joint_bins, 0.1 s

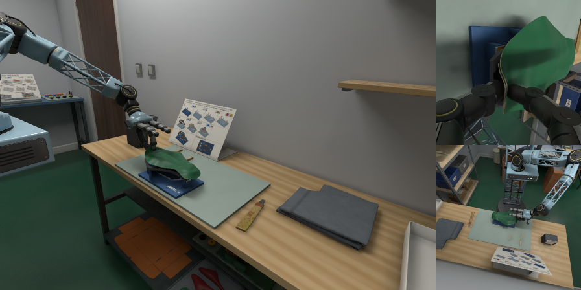R joints -66 72 -61 111 30 47 92, 606 34 126, -8 -66 -75, -10 -74 66, 0, tips 0 -16 177, 30 125 157, 0 7 175, -30 124 157. Torso joints 583. Base. Camera -36 -726 514, 79 50 -36, 55 -84 4

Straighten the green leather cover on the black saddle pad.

127 128 128 129 128 127 128 0 128 128 128 128 128 128 128 128 128 128 128 128 128 128 128 128
